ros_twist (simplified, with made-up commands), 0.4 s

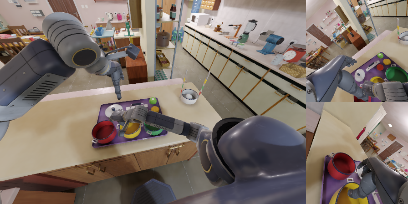R 495 13 130, 19 17 -97, 74 62 26, 49, tips 15 3 124, 15 90 125, 6 44 74, -10 40 66, -21 39 59. L 466 -62 417, 3 -7 -100, -95 32 -5, 96, tips 15 12 123, 21 -106 124, 4 -106 125, -13 -107 122, -28 -104 102. Base. Camera 106 -36 681, 61 -30 -73, -44 -90 0

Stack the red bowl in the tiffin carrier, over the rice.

right_twist: {linear: {x: -0.007, y: 0.115, z: -0.053}, angular: {x: 0.02, y: -0.03, z: 0.08}}
right_gripper: {position: 0.049}
right_thumb: {thumb_x: 0.000, thumb_y: 0.000, thumb_z: 0.000}
right_index: {index_x: 0.000, index_y: 0.000, index_z: 0.000}
right_middle: {middle_x: 0.000, middle_y: 0.000, middle_z: 0.000}
right_ring: {ring_x: 0.000, ring_y: 0.000, ring_z: 0.000}
right_little: {little_x: 0.000, little_y: 0.000, little_z: 0.000}
left_twist: {linear: {x: 0.000, y: 0.002, z: 0.000}, angular: {x: 0.00, y: 0.00, z: 0.00}}
left_gripper: {position: 0.096}
left_thumb: {thumb_x: 0.000, thumb_y: 0.000, thumb_z: 0.000}
left_index: {index_x: 0.000, index_y: 0.000, index_z: 0.000}
left_middle: {middle_x: 0.000, middle_y: 0.000, middle_z: 0.000}
left_ring: {ring_x: 0.000, ring_y: 0.000, ring_z: 0.000}
left_little: {little_x: 0.000, little_y: 0.000, little_z: 0.000}
cmd_vel: {linear: {x: 0.000, y: 0.000}, angular: {z: 0.000}}
